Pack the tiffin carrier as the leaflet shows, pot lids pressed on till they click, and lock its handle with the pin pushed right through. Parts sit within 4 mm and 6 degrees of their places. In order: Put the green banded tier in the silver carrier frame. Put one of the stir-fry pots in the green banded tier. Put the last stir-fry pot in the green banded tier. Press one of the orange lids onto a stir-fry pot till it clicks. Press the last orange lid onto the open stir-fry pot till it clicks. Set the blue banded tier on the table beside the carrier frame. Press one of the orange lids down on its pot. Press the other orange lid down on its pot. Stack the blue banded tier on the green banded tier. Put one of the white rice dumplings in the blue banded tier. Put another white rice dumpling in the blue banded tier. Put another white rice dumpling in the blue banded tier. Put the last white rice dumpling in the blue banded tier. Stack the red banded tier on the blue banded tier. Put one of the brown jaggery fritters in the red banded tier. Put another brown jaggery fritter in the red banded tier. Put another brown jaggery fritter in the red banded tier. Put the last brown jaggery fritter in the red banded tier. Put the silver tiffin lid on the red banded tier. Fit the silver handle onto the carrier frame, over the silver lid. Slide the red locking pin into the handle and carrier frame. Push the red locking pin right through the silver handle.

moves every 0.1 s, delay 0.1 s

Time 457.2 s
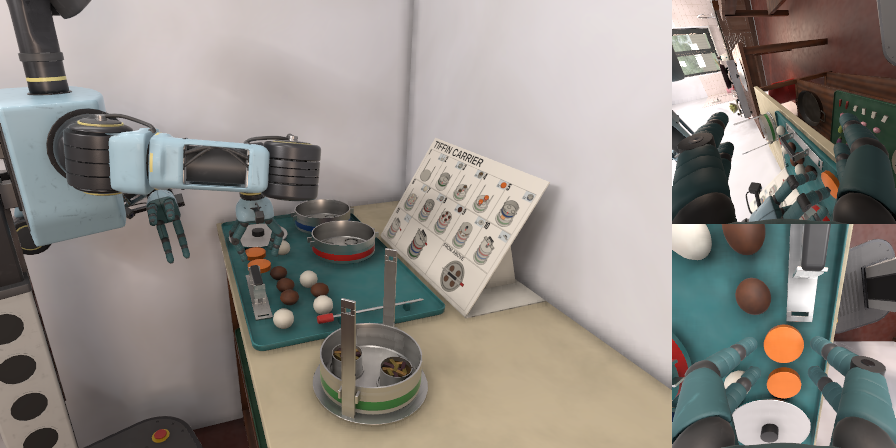C523 R454619498500600500405500468054t518465631i519535631m481535631r481465631e482550429 L408604487538542417499589545112t519566631i519434631m481434631r481566631e321605502

R500521499t500508499i500488499m500488499r500512499
R499515499t500499501i500503501m500503501r500497501
R499509499t500499500
Rr500494501
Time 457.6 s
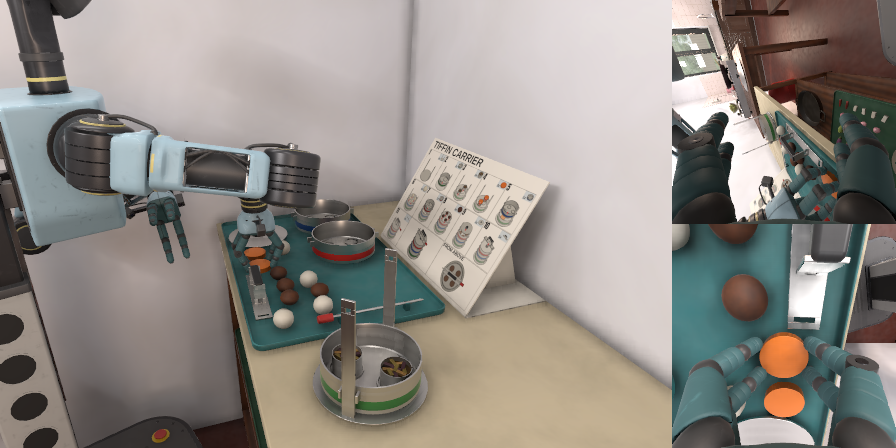C523 R454625498500600500405500468044t518469631i519529631m481529631r481471631e482553429 L408604487538542417499589545112t519566631i519434631m481434631r481566631e321605502

Rt500498500i500503500m500503500
Rt500506500i500494500m500494500r500507500
R499501500500501500500t500512500i500489500m500489500r500512500
Rt500512500
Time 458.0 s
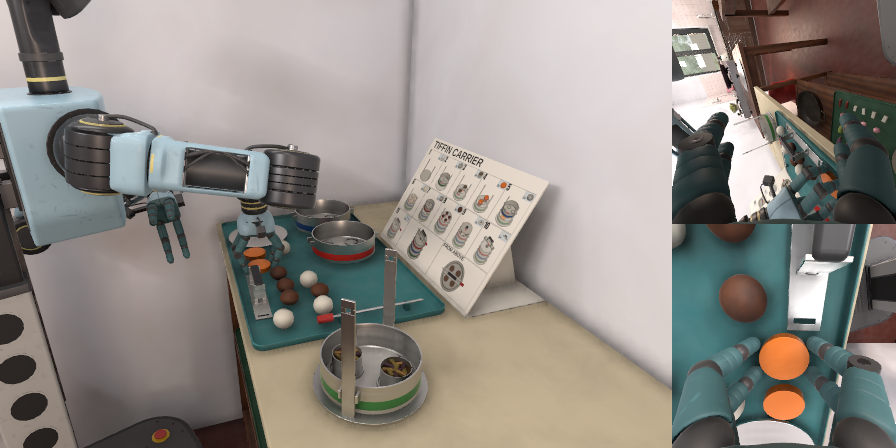C523 R454626498500600500405500468045t518469631i519531631m481531631r481468631e481554429 L408604487538542417499589545112t519566631i519434631m481434631r481566631e321605502

Rt500507498i500486497m500487497r500513497
Rt500517493i500469488m500470488r500528489
Rt500527487i500456476m500456476r500542477
Rt500528488i500456476m500456476r500542477
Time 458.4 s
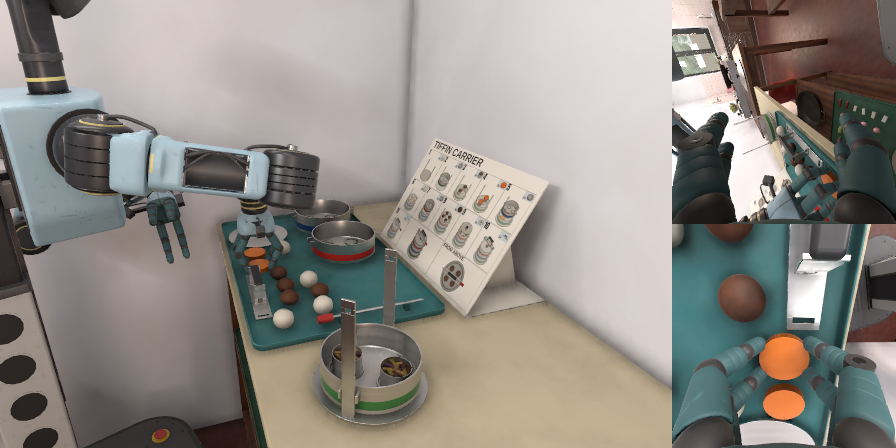C523 R454626498500600500405500469036t519474630i519527631m481526631r481474631e481554429 L408604487538542417499589545112t519566631i519434631m481434631r481566631e321605502

hold
Rt499526489m500458477
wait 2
R500491499
R501481497
R503467493
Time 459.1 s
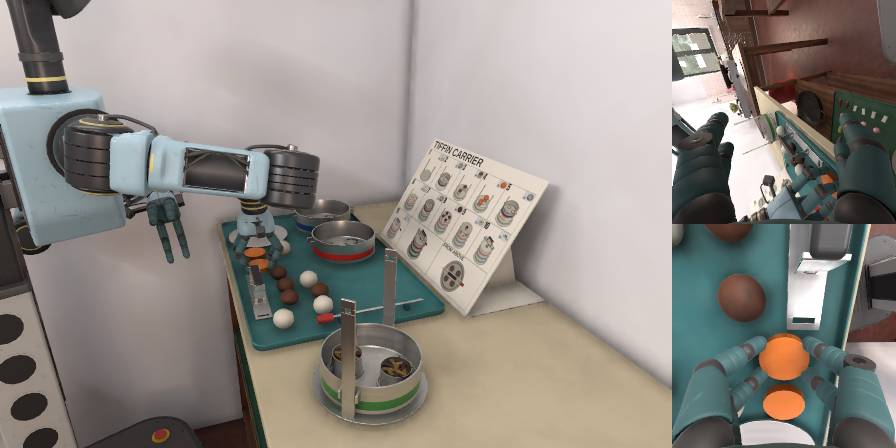C523 R454626498500600500405500469034t520475630i519526631m481526631r481475631e481554429 L408604487538542417499589545112t519566631i519434631m481434631r481566631e321605502

R506459486500499500500
R513455475500497500500
R519458462500494500500e505476455
R526467450500490500500
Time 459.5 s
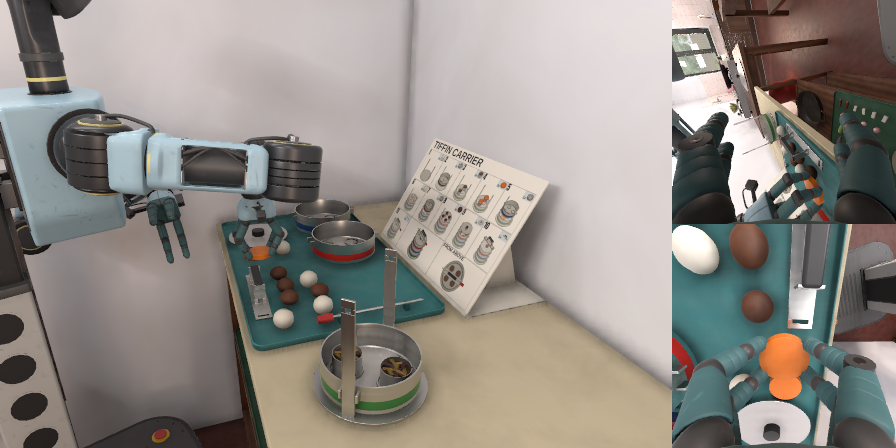C523 R456614495500600501405500468034t520475630i519526631m481526631r481475631e483548424 L408604487538542417499589545112t519566631i519434631m481434631r481566631e321605502

R530478442500486500500
R532488437499483500500
R533496436499482500500
R533500435499482500500
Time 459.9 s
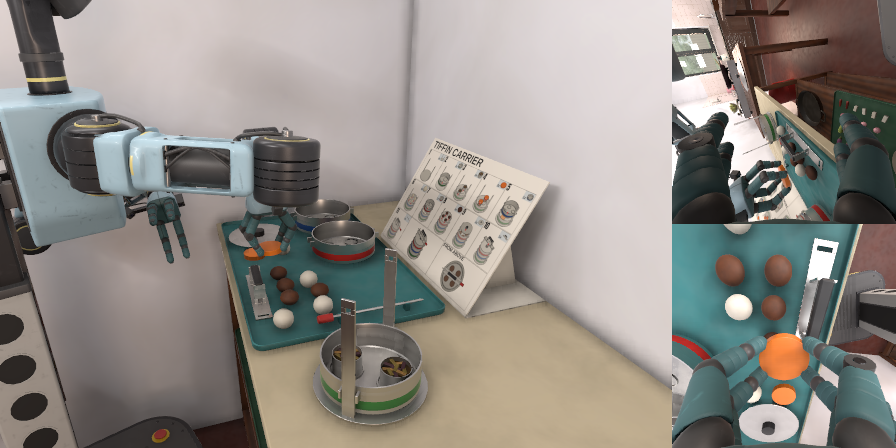C523 R464606480500600502409501458034t520475630i519526631m481526631r481475631e483543403 L408604487538542417499589545112t519566631i519434631m481434631r481566631e321605502

R533502435499482500500
R533502434499482500500
R533502434499481500500
R533503435499481500500
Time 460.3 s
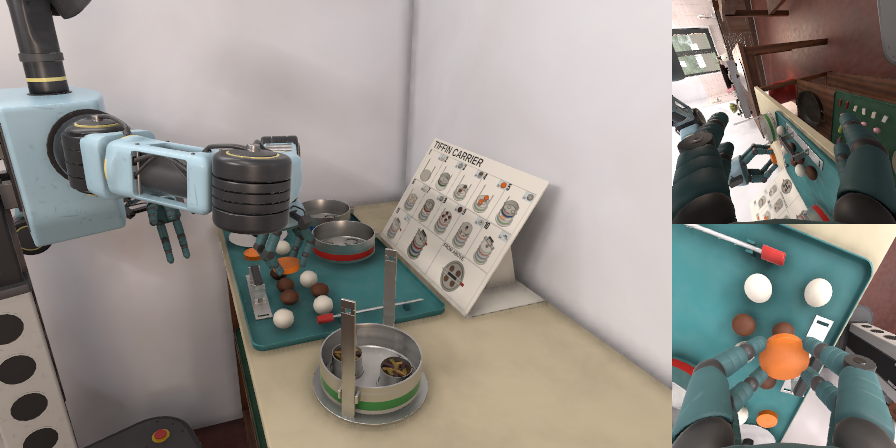C523 R476606457500600502421501439034t520475630i519526631m481526631r481475631e473542380 L408604487538542417499589545112t519566631i519434631m481434631r481566631e321605502

R533503435499482500500t498525490i501458477m501458477r501541478
R534503435499482500500i501458476m501458476r501541478
R533502435499482499500i501458476m501458476r501541478
R533502435499482499500i501458476m501458476r501540478
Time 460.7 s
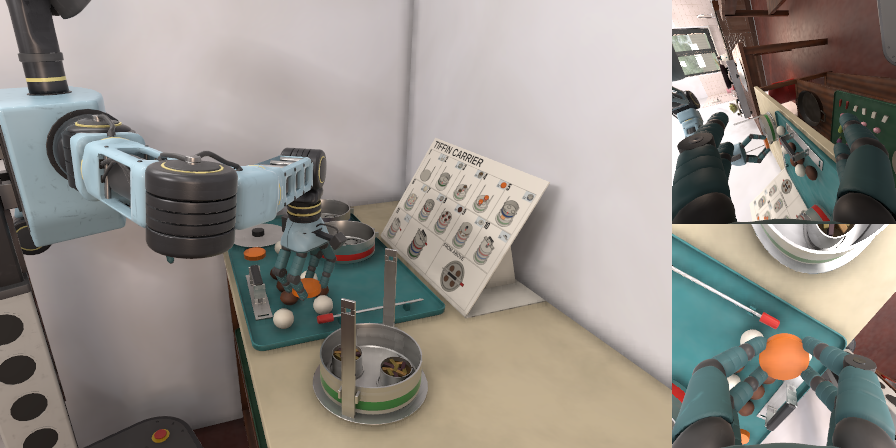C523 R487607436499600502436500424035t519475630i519526631m481526631r481475631e460541365 L408604487538542417499589545112t519566631i519434631m481434631r481566631e321605502

R531502438499483499500i501458477m501458477r501541478e471500480 Le500499500
R528502444499486499500i501458477m501458477r501541478
R524502452499489499500i501458477m501458477r501541478
R519501462i501458477m501458477r502541478
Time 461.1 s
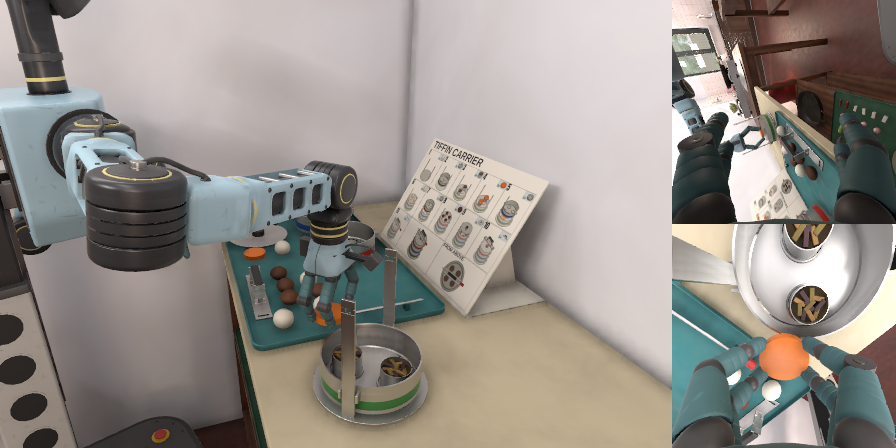C523 R498607416499600501451501413035t519475630i519526631m481526631r481475631e450541357 L408604487538542417499589545112t519566631i519434631m481434631r481566631e321605502

R514500471i502458476m502458476r502541478
R509500483i502458476m502458476r502541478
R504500491i502458476m502458476r502541478
Ri502458476m502458476r502541478
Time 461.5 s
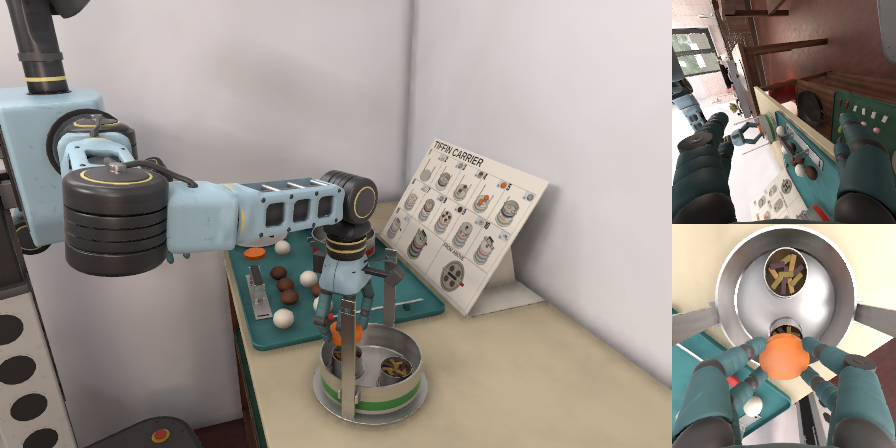C523 R504608405499600501456500410035t519475630i519526631m481526631r481475631e447541356 L408604487538542417499589545112t519566631i519434631m481434631r481566631e321605502

Ri502458476m502458476r502541478
Ri502458476m502458476r502541478
Ri502458476m502458476r502541478
R498503501i502458476m502458476r502541478
R498510502499499501500i502458476m502458476r502541478
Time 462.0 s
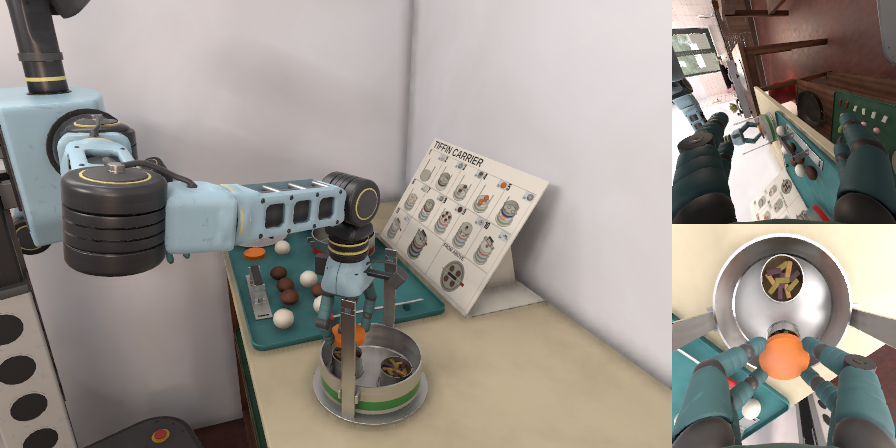C523 R504608404499600501456500410035t519475630i519526631m481526631r481475631e447541355 L408604487538542417499589545112t519566631i519434631m481434631r481566631e321605502

R498516502i502458476m502458476r502541478
R498519501i502458476m502458476r502541478
R498518501i502458476m502458476r502541478
R498515501i502458476m502458476r502541478
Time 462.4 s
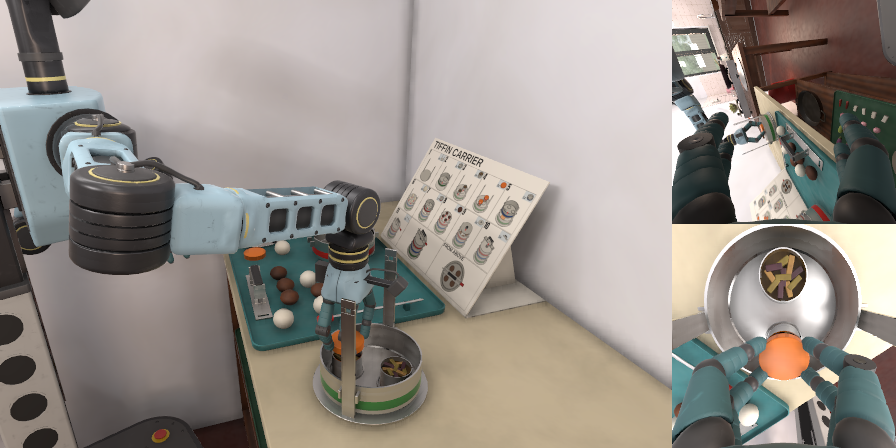C523 R504613405498600500457499410035t519475630i519526631m481526631r481475631e448541356 L408604487538542418499589545112t519566631i519434631m481434631r481566631e321605502

R499512500i502458476m502458476r502541478
R499510500i502458476m502458476r502541478
R499508500i502458476m502458476r502541478
R499508500i502458476m502458476r502541478
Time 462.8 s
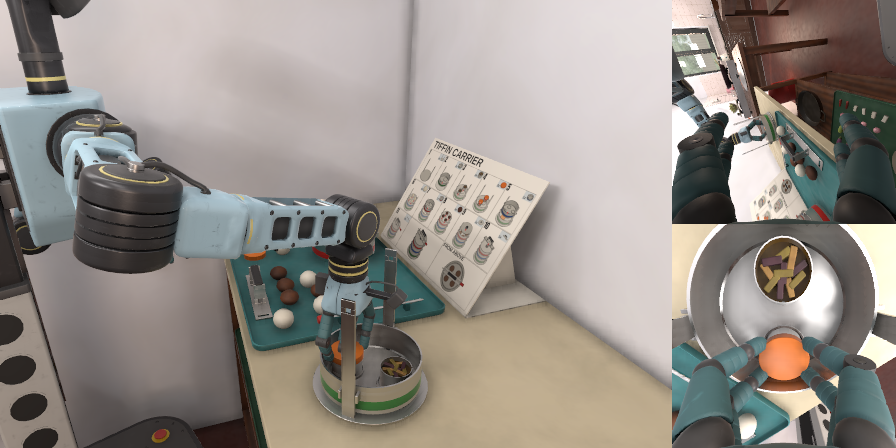C523 R504617405498600500457499410035t519475630i519526631m481526631r481475631e449541357 L408604487538542418499589545112t519566631i519434631m481434631r481566631e321605502

R499509500i502458476m502458476r502541478
R499511500i502458476m502458476r502541477
R499511500i502458477m502458476r502541478
R499511500t499526489m500459478
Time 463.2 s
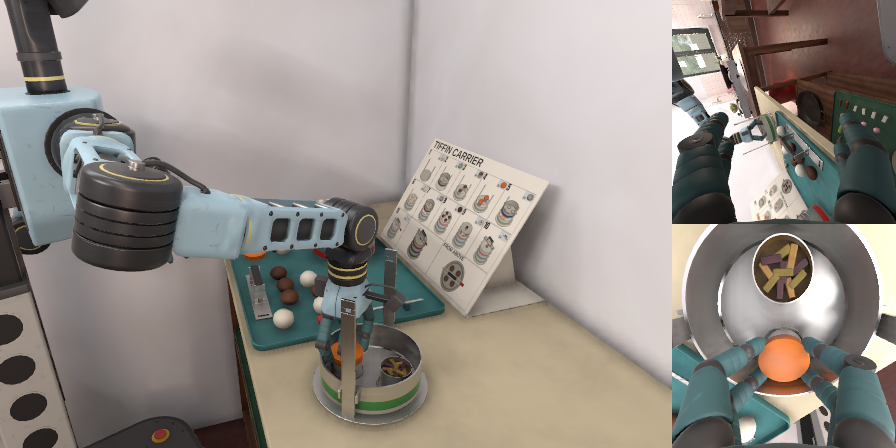C523 R504618405499600500457499410034t519475630i519525630m481525630r481475631e450540357 L407604487538542417500589545112t519566631i519434631m481434631r481566631e321605502

hold
hold
R499503500
R499497500t499520493i500467486m500467486r500532486
R500496500t500507498i500488497m500488497r500512497
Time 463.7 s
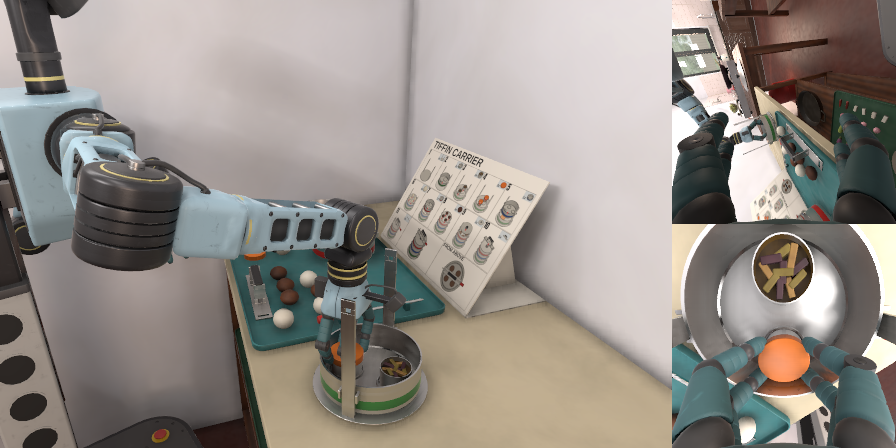C523 R504618405499600500457499410034t520475630i519525630m481525630r481475630e450541357 L407604487538542417499589545112t519566631i519434631m481434631r481566631e321605502

Rt500499500i500501500m500501500r500499500
Rt500497500i500503500m500503500r500497500
Rt500496500i500504500m500504500r500496500
Rt499492501i500508500m500508500r500492500
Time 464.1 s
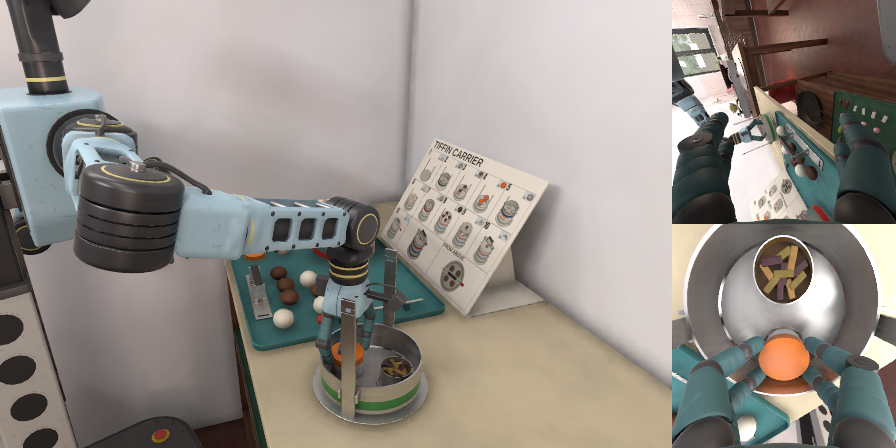C523 R504618405498600500457499410040t520472630i519529631m481528631r481471631e450540357 L408604487538542418499589545112t519566631i519434631m481434631r481566631e321605502

Rt499490501i500508500m500509500r500491500
Rt499494501i500506500r500491500
Rt499498500i500502500m500506500r500492500
Rt500501500m500506500r500492500
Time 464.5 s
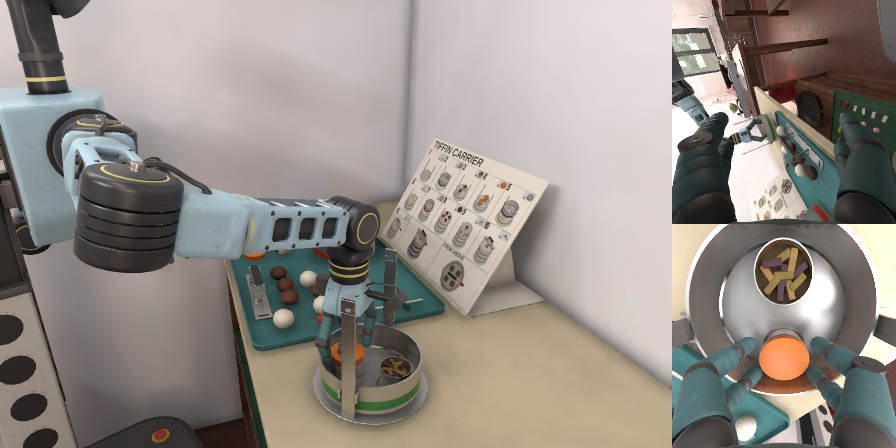C523 R504617405498600500457499410056t519464631i519536631m481534631r481467630e450540357 L408604487538542417499589545112t519566631i519434631m481434631r481566631e321605502

hold
Rm500505500
R499500500r500494501
R500500500r500494501
R501499499m500505501r500494501
hold
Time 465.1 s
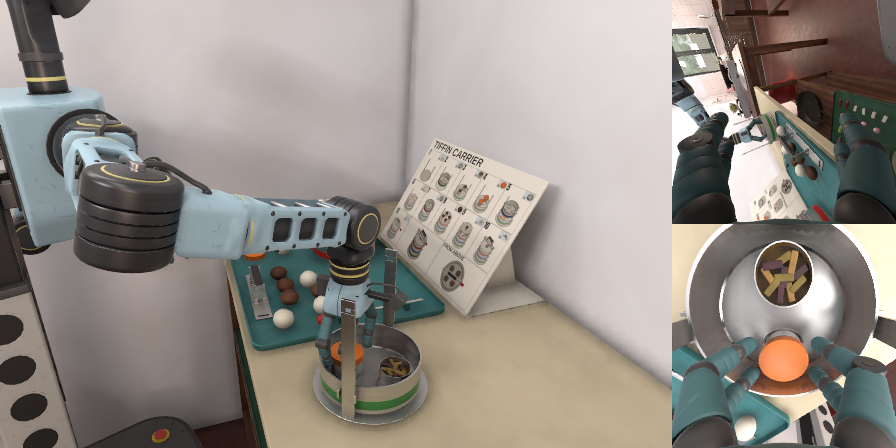C523 R505618404498600500457499410055t519464631i519536631m481536631r481463631e450540357 L408604487538542417499589545112t519566631i519434631m481434631r481566631e321605502

R501498500
R500490501m500501500r500498500
R499480502r500499500e496502497
R496467505m500497500r500501500e494501496
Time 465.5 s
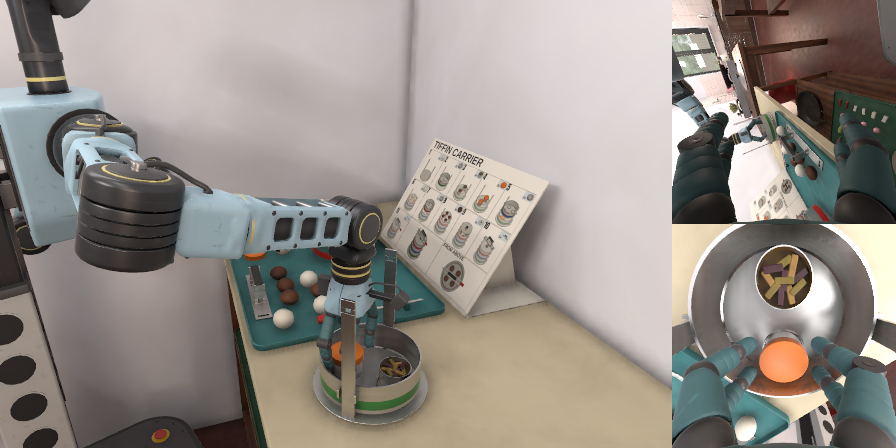C523 R505617404498600500457499410055t519464631i519536631m481540632r481460632e450540357 L408604487538542417499589545112t519566631i519434631m481434631r481566631e321605502

R493460510500501500500m500496500r500504500e495501497
R487461525500503500500e500500501
R479469540500506500500r500504499e510501505
R473481553500510500500
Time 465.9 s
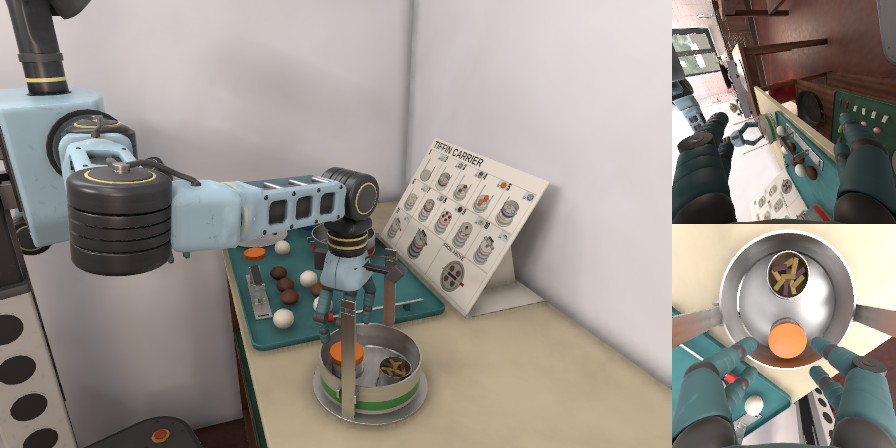C523 R503606407499600500456499410055t519465631i519536631m481537631r481462632e448541356 L408604487538542417499589545112t519566631i519434631m481434631r481566631e321605502

R468491560500512500500
R467498563500514500500
R466500564500515500500
R465501565501515501500
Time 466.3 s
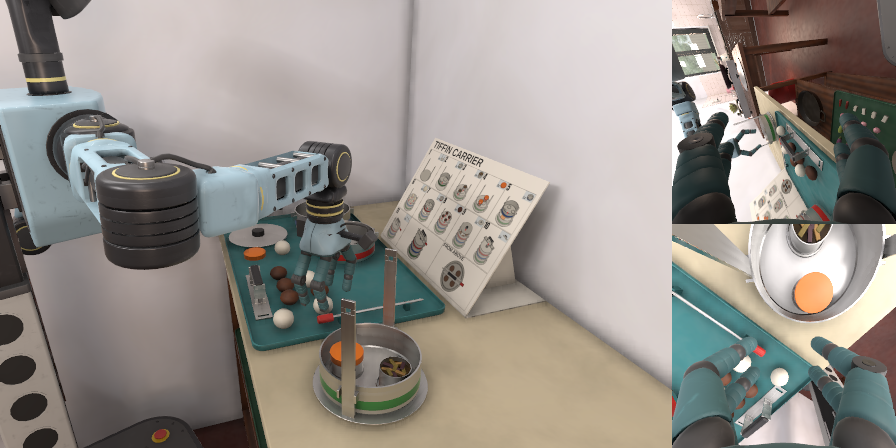C523 R494601425500600499445499416055t519465631i519536631m481536631r481464631e455541360 L408604487538542417499589545112t519566631i519434631m481434631r481566631e321605502

R465501565501515501500
R465502565501515500500e541501544
R465502565501515500500e539501551
R465502565501515500500e537500556
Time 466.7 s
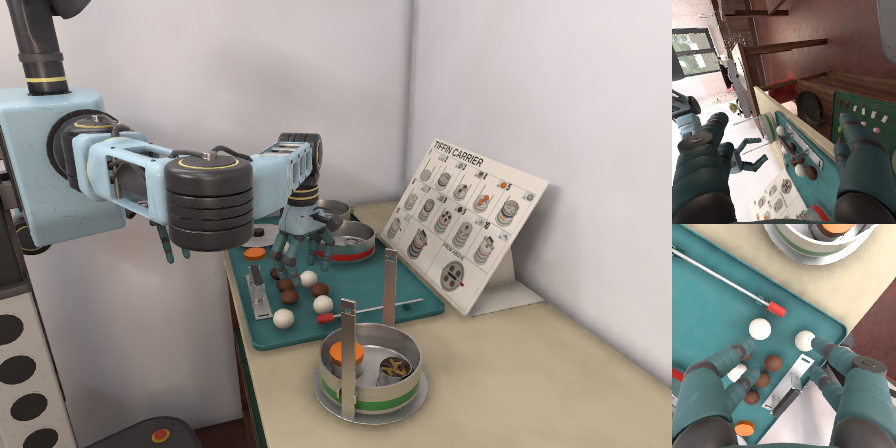C523 R484602446499600499432499427055t519465631i519536631m481536631r481465631e468542372 L408604487538542418499589545112t519566631i519434631m481434631r481566631e321605502

R465502565501515500500e534499562
R465502565501515500500
R465502565501515500500
R465501565501515500500
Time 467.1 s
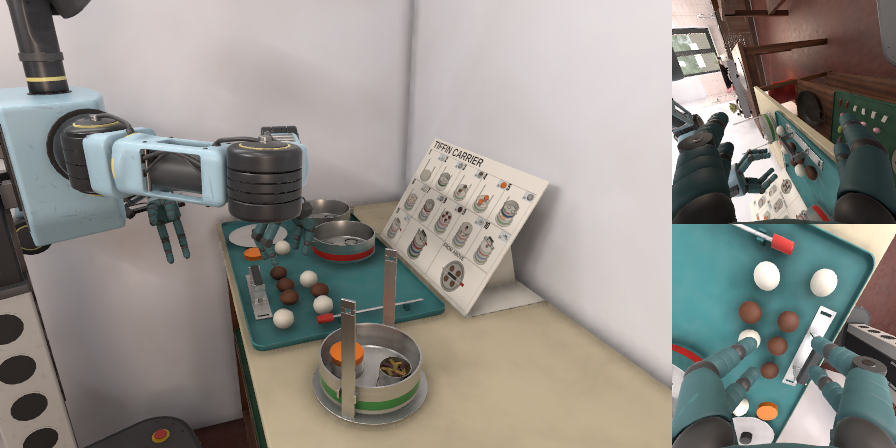C523 R473602467500600499420499439055t519465631i519536631m481536631r481465631e479541392 L408604487538542418499589545112t519566631i519434631m481434631r481566631e321605502

R465501565501515500500
R465502565501516500500
R465504565501515500500
R466508564501514500500
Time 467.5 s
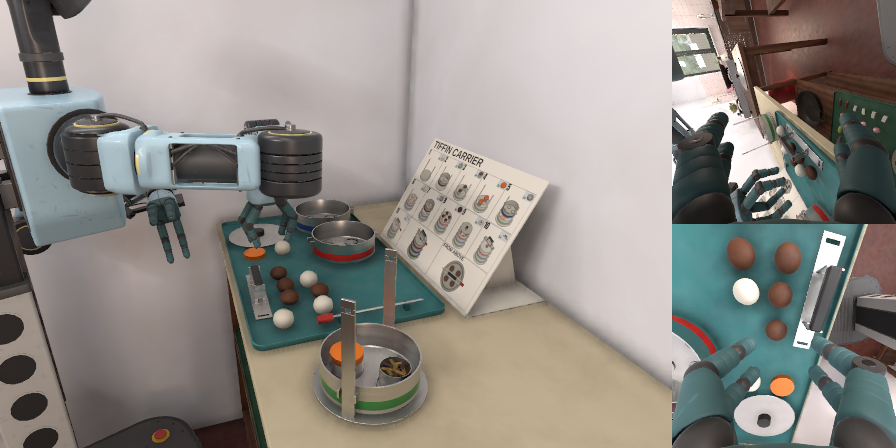C523 R462603488500600499411499454055t519465631i519536631m481536631r481465631e484543416 L408604487538542418499589545112t519566631i519434631m481434631r481566631e321605502

R468513560501511500500
R473519551501508500500
R478524541
R485525527
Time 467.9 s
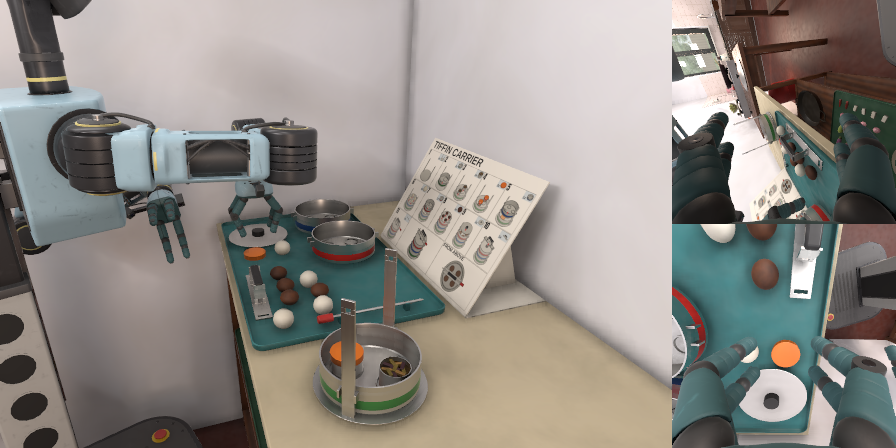C523 R452607508499600499406499466055t519465631i519536631m481536631r481465631e480545438 L408604487538542417499589545112t519566631i519434631m481434631r481566631e321605502

R491524515
R496517507
hold
hold
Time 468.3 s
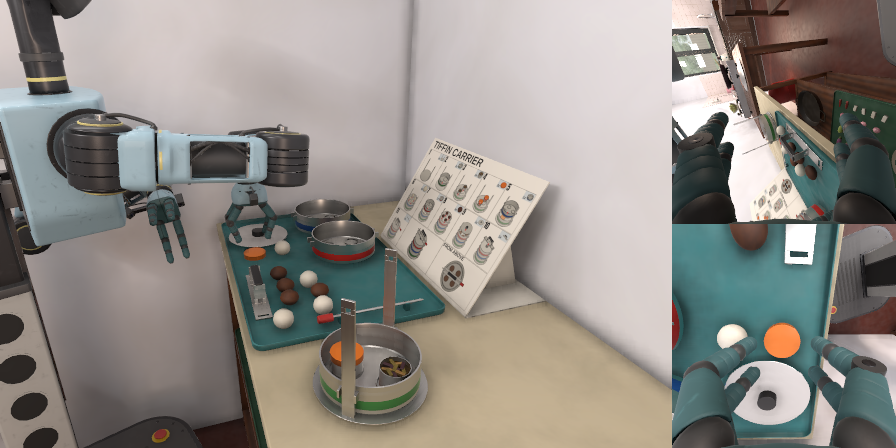C523 R448614515499600499405499468055t519465631i519536631m481536631r481465631e477549445 L408604487538542417499589545112t519566631i519434631m481434631r481566631e321605502

hold
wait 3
R500500499
R500500498
hold
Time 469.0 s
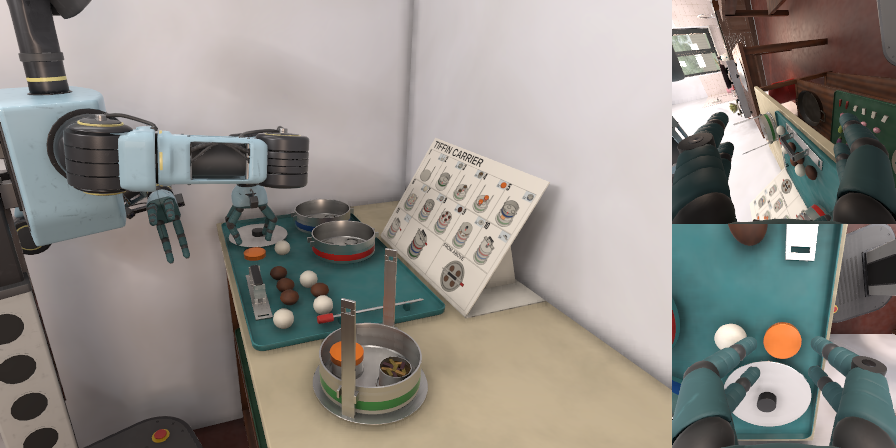C523 R448615515500600500405499468055t519465631i519536631m481536631r481465631e477550445 L408604487538542417499589545112t519566631i519434631m481434631r481566631e321605502

hold
hold
R501509499
R502518499501501499500i500499500m500499499r500501500e499505500
R502525499t500506499i500490499m500490498r500510499e498508501
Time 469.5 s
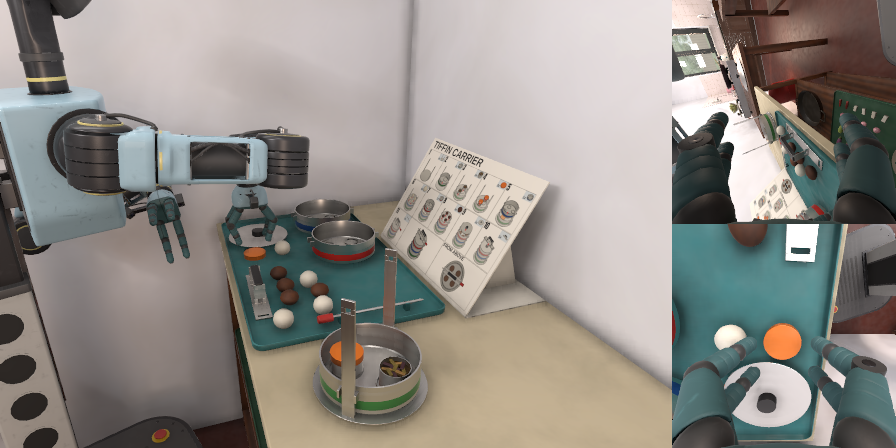C523 R448616515500600500405499468055t519465631i519536631m481536631r481465631e477550445 L408604487538542417499589545112t519566631i519434631m481434631r481566631e321605502

R500525499t500501500i500499500m500499499r500501500
R499521499t500509499i500487498m500487498r500513498
R499516499t500499501i500503501m500503501r500497501
hold
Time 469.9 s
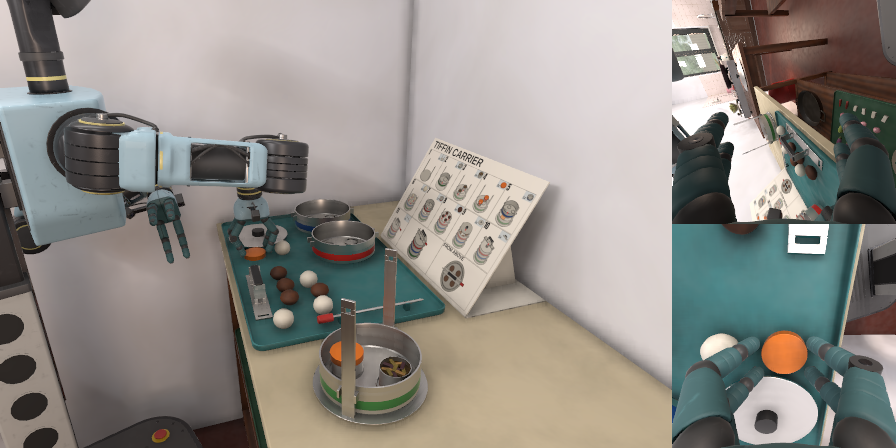C523 R448624515500600500405500469047t519468630i519531630m481531630r481469630e476553445 L408604487538542417499589545112t519566631i519434631m481434631r481566631e321605502

hold
hold
Rt500506500i500494500m500494500r500506500
Rt500503499i500496499m500496499r500505499
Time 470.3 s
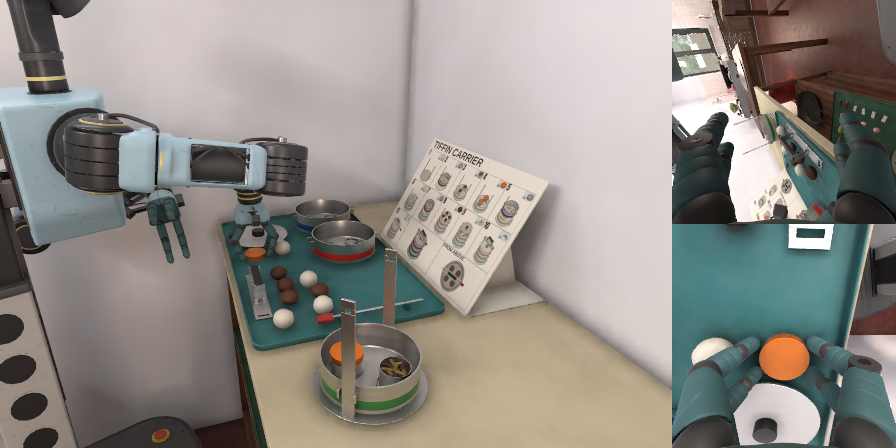C523 R448626515500600500405500469049t519467631i519532631m481533631r481467631e476554445 L408604487538542417499589545112t519566631i519434631m481434631r481566631e321605502

Rt500513497i500480495m500480495r500520495
Rt500523492i500464486m500464486r500535486
Rt500530487i500456477m500456477r500544477
Rt499528488i500458478m500458478
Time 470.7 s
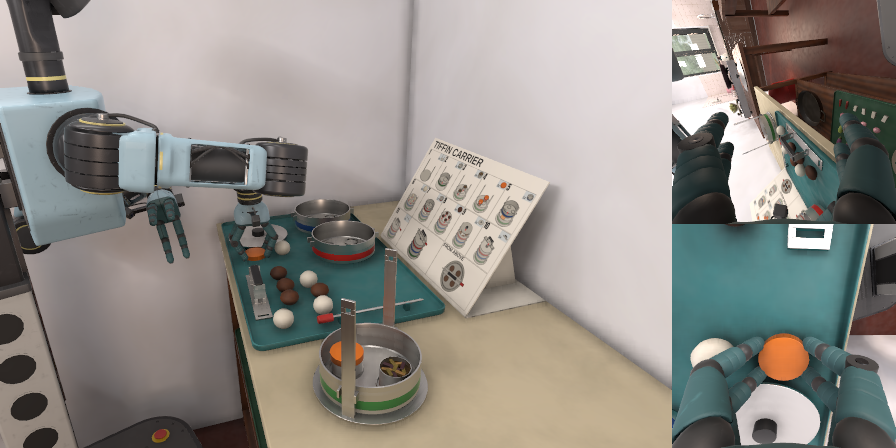C523 R448626515500600500405500469037t519473630i519526630m481526630r481473630e476554445 L408604487538542417499589545112t519566631i519434631m481434631r481566631e321605502

Rt499527489
hold
hold
R500491498
R501481496
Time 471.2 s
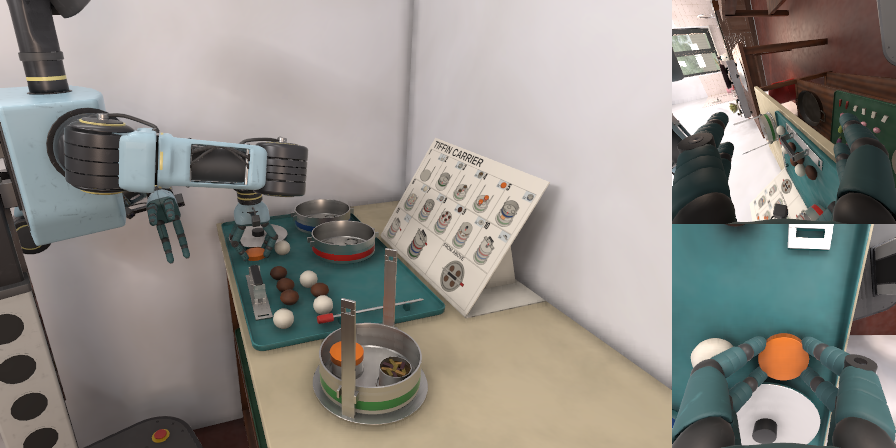C523 R448626515500600500405500469035t520475629i519526630m481525630r481474630e476554445 L408604487538542417499589545112t519566631i519434631m481434631r481566631e321605502

R504470489
R508465479500499500500
R515465465500498500500
R521470452499495500500
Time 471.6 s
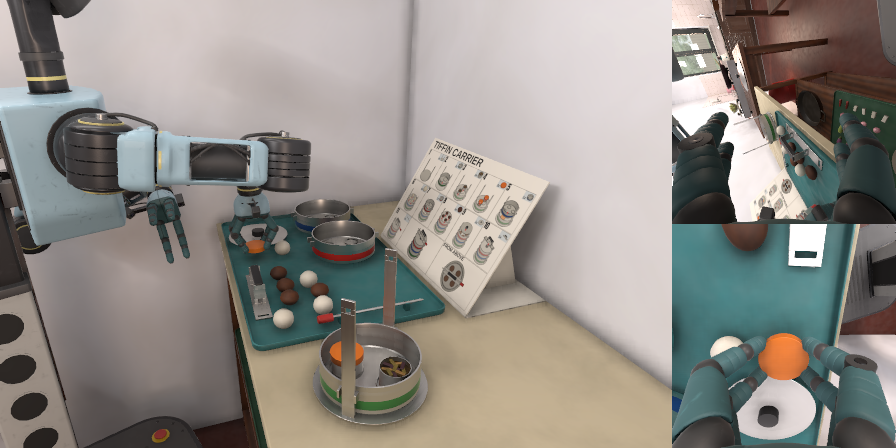C523 R449618512500600501405501468035t520475629i519526630m481525630r481474630e478550442 L408604487538542417499589545112t519566631i519434631m481434631r481566631e321605502

R524478442499492501500
R526485437499489501500
R527492434499488500500
R528496433499487500500
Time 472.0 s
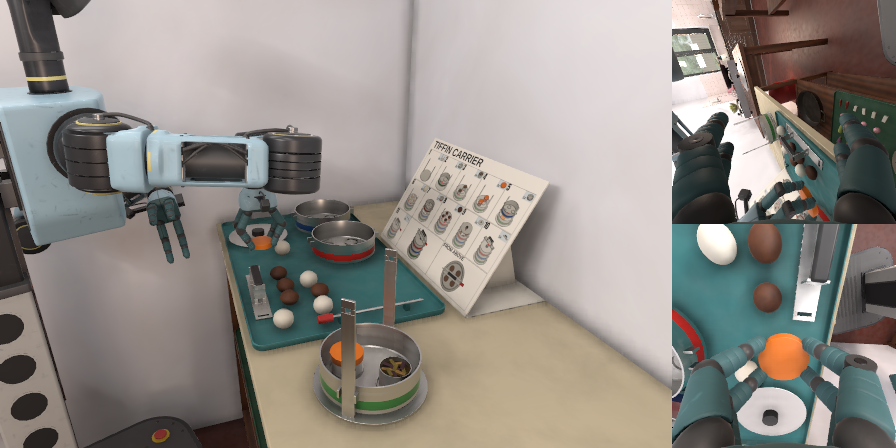C523 R457610495500600501408501461035t520475629i519526630m481525630r481474630e483546424 L408604487538542417499589545112t519566631i519434631m481434631r481566631e321605502

R528498433499487500500
R528498433499487500500
R527498433499487500500
R527499433499487500500
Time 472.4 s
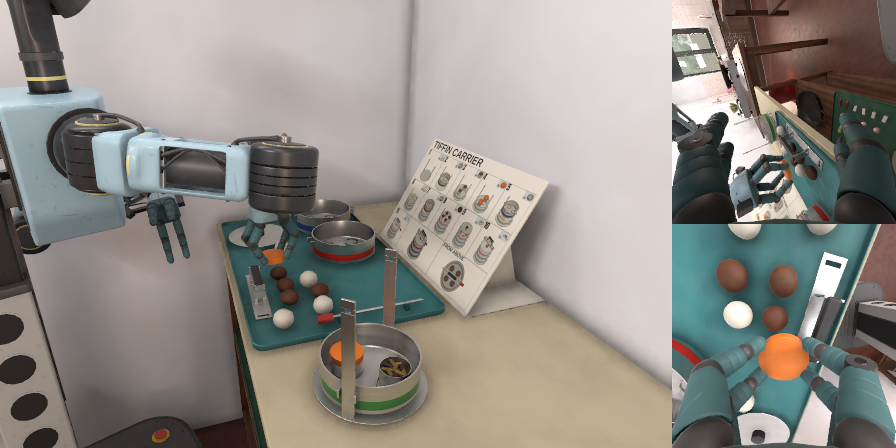C523 R466609474500600502414501449035t520475629i519526630m481525630r481474630e482544399 L408604487538542417499589545112t519566631i519434631m481434631r481566631e321605502

R527499433498486500500
R528499433498486500500
R528498433499486500500
R528498433499487500500
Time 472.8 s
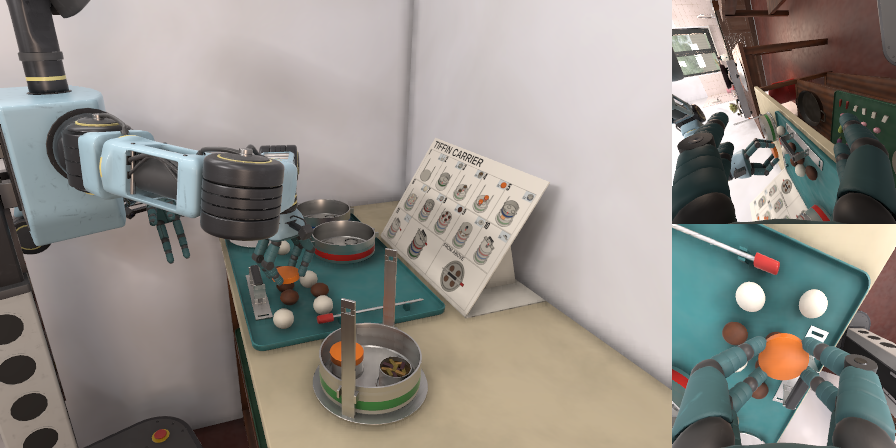C523 R476609453499600501423500436035t520475629i519526630m481525630r481474630e471543377 L408604487538542417499589545112t519566631i519434631m481434631r481566631e321605502

R529499434499487500500
R530499435499487500500e457499465 Le500501500
R534499437499487499500
R538498440499487499500t498526491i501458478m501459478r501542477
